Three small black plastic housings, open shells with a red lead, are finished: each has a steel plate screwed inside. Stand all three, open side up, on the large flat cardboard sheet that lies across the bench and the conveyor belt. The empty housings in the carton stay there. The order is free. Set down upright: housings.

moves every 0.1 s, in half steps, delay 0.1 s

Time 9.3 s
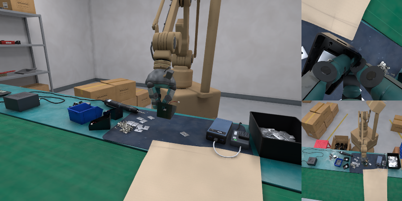C518 R508555390492594466405503531000t500488620i508505619m492505619e537451492

R493500399500504500500i492490492m508490492
R493498399500504500500i492490492m508490492
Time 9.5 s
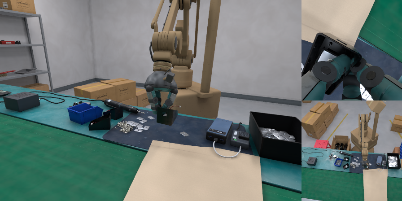C518 R508555379492594467406504533000t500488620i508505619m492505619e536457485

R493500399499504498500i492490492m509490492
R493504399i492490492m509490492
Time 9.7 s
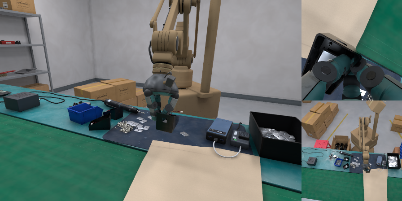C518 R507555367492594468406504534000t500488620i508505619m492505619e535463477

R494512401499504498500t500518486i493490492m508490491
R494536418i493490492m508490492
